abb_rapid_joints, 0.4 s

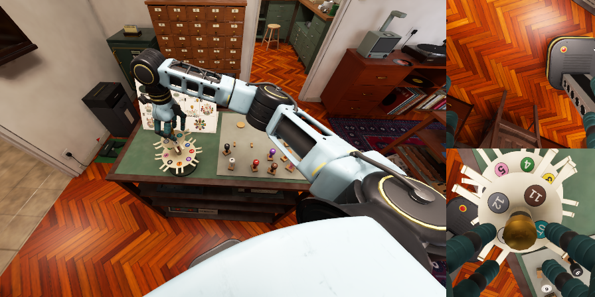R joints 82 12 -70 71 76 -104 103, 534 -36 233, 0 0 -100, 68 -73 0, 39, tips 18 -28 131, 19 28 131, -19 27 131, -19 -27 131. L joints 37 130 -21 113 -53 97 -85, 292 450 398, 0 0 -100, 0 -100 0, 112, tips 19 66 131, 19 -66 131, -19 -66 131, -19 66 131. Torso joints 749. Base. Head -26 52. Camera 120 -31 622, 55 -27 -79, -44 -90 0
T_ROB_R: MoveAbsJ [81.8,12.0,-70.3,70.8,76.0,-103.8,102.8], vmax, fine, tool0;
T_ROB_R: g_MoveTo 39.0;
T_ROB_R: Set_thumb [18.3,-27.6,131.4];
T_ROB_R: Set_index [18.6,27.5,130.8];
T_ROB_R: Set_middle [-18.6,27.1,130.9];
T_ROB_R: Set_ring [-18.6,-27.4,130.8];
T_ROB_L: MoveAbsJ [37.4,129.8,-21.1,113.2,-52.7,97.0,-84.9], vmax, fine, tool0;
T_ROB_L: g_MoveTo 111.7;
T_ROB_L: Set_thumb [18.6,66.1,131.0];
T_ROB_L: Set_index [18.6,-66.1,131.0];
T_ROB_L: Set_middle [-18.6,-66.1,131.0];
T_ROB_L: Set_ring [-18.6,66.1,131.0];
Set_torso [749.2];
Set_base [0.0,0.0,0.0];
Set_head [-25.9,52.5];

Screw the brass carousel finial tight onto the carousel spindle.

T_ROB_R: MoveAbsJ [84.0,10.5,-72.6,64.4,77.5,-102.0,37.7], vmax, fine, tool0;
T_ROB_R: g_MoveTo 39.4;
T_ROB_R: Set_index [18.6,28.1,131.6];
T_ROB_R: Set_middle [-18.6,26.9,131.0];
T_ROB_R: Set_ring [-18.6,-27.6,130.8];
T_ROB_L: MoveAbsJ [37.4,129.8,-21.2,113.3,-52.8,96.9,-84.9], vmax, fine, tool0;
